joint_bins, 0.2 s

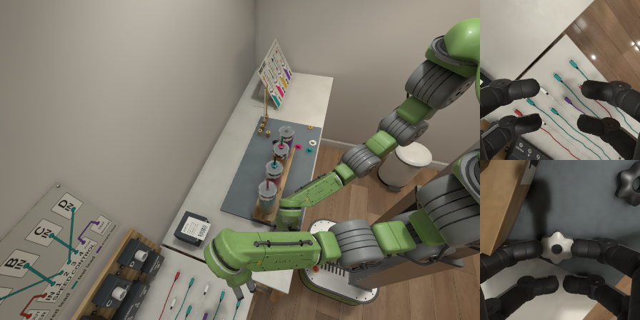R joints -47 5 36 40 150 98 -12, 387 137 9, 0 0 -100, -87 -49 0, 22, tips 19 -21 130, 18 17 131, -18 10 128, -18 -9 128. L joints 27 -3 89 29 64 -152 -8, 485 407 305, 0 0 -100, -71 71 0, 35, tips 18 25 130, 18 -25 130, -18 -25 130, -18 25 130. Torso joints 822. Base. Camera 388 485 1022, 27 -53 -81, -93 -34 -8

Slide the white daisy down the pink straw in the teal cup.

128 125 133 130 126 133 126 14 128 128 128 128 128 128 128 128 128 128 128 128 128 128 128 128 128 128 128 70 128 128 128 128 128 128 128 128 128 128 128 128 128 128 128 128
